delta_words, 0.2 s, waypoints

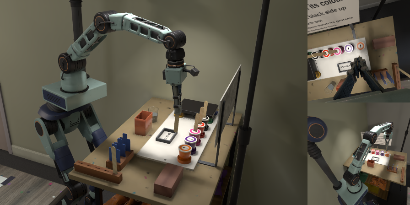R 110 539 1132, 10 99 -3, -34 0 -94, 1. Base. Camera 775, 1 41 91, 100 -2 0

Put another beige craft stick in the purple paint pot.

R right 43 down 7 away 23 tipaway 0 close 1 B500500500
